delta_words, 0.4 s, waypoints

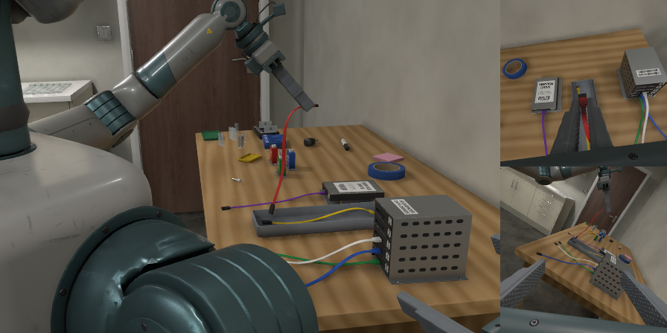R 234 295 505, -27 20 94, 88 -35 32, 128. L 120 196 1085, 64 77 8, 13 -1 -99, 13. Camera 496, -1 30 95, 100 2 0

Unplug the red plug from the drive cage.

R right 0 tipaway 0 L right 40 down 61 away 15 tipaway 1 tipright 1 close 13
